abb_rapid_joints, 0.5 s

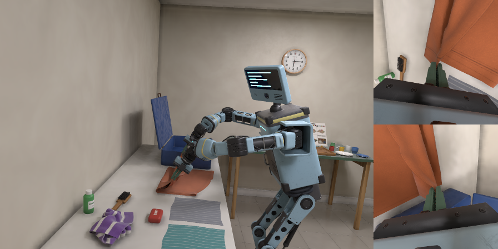R joints 118 33 -115 88 -113 54 -24, 651 -203 155, 53 -1 -85, 85 1 53, 4. L joints 104 28 -102 76 60 -55 -28, 677 184 98, 53 0 -85, -85 -2 -53, 3. Torso joints 461. Base. Camera 529 1685 662, 6 -99 -16, -100 -7 6
T_ROB_R: MoveAbsJ [118.3,33.1,-114.9,87.6,-112.8,53.7,-23.7], vmax, fine, tool0;
T_ROB_R: g_MoveTo 3.5;
T_ROB_L: MoveAbsJ [103.6,28.3,-102.3,75.9,59.7,-55.4,-28.0], vmax, fine, tool0;
T_ROB_L: g_MoveTo 3.2;
Set_torso [460.9];
Set_base [0.0,0.0,0.0];

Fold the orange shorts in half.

T_ROB_R: MoveAbsJ [117.5,36.6,-118.2,98.1,-122.9,53.8,-12.3], vmax, fine, tool0;
T_ROB_R: g_MoveTo 0.0;
T_ROB_L: MoveAbsJ [102.9,31.4,-104.6,83.5,53.6,-55.2,-20.4], vmax, fine, tool0;
T_ROB_L: g_MoveTo 4.5;
Set_base [0.2,0.0,0.0];
